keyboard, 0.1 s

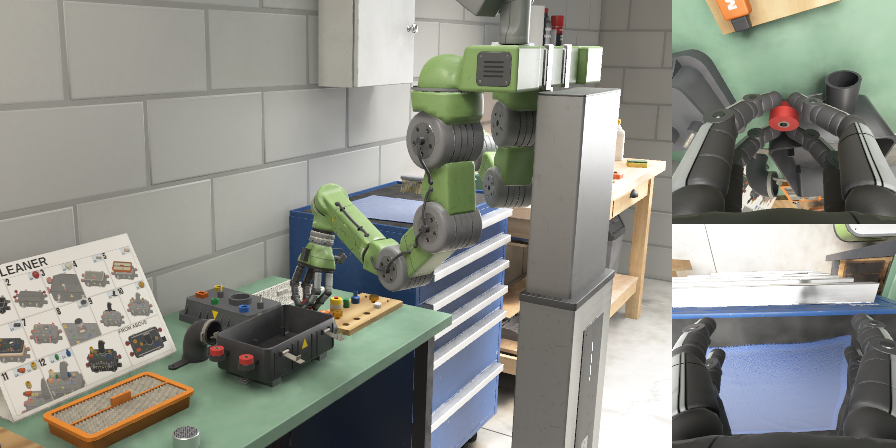R 354 420 2292, 0 100 0, -56 0 -83, 126, tips 18 -74 147, 18 74 147, -18 74 147, -18 -74 147. L -66 612 1769, -21 96 -18, 66 0 -75, 5, tips 18 11 146, 18 -10 146, -18 -10 146, -18 10 146. Base. Camera 1480, 0 23 97, 100 -1 0

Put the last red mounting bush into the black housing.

L> r3 z3
